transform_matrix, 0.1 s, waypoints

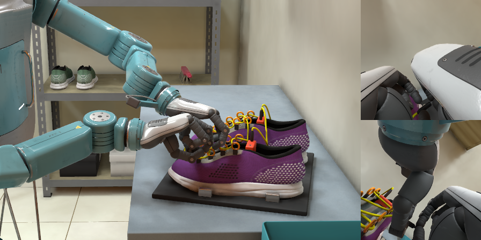R 615 -53 117, 75 14 -65, 64 8 76, 0, tips 18 38 106, 20 51 108, 7 44 63. L 615 -29 108, 39 -35 -85, -91 -4 -40, 6, tips 18 -31 106, 18 -62 108, 6 -43 74. Base. Camera 834 -1166 555, -23 92 -31, 97 24 1
right matrix: -0.162 0.641 0.750 0.615 0.986 0.082 0.143 -0.053 0.030 0.763 -0.646 0.117; gripper: 0.000; thumb: 0.018 0.038 0.106; index: 0.020 0.051 0.108; middle: 0.007 0.044 0.063
left matrix: -0.103 -0.915 0.391 0.615 -0.937 -0.043 -0.346 -0.029 0.333 -0.402 -0.853 0.108; gripper: 0.006; thumb: 0.018 -0.031 0.106; index: 0.018 -0.062 0.108; middle: 0.006 -0.043 0.074
base: 0.000 0.000 0.000

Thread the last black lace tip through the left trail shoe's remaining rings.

right matrix: -0.162 0.642 0.750 0.615 0.986 0.077 0.147 -0.053 0.037 0.763 -0.645 0.116; thumb: 0.019 0.048 0.101; index: 0.021 0.041 0.101
left matrix: -0.103 -0.914 0.392 0.614 -0.937 -0.042 -0.346 -0.029 0.333 -0.403 -0.853 0.109; gripper: 0.000; thumb: 0.018 -0.036 0.106; index: 0.018 -0.057 0.108; middle: 0.006 -0.044 0.074
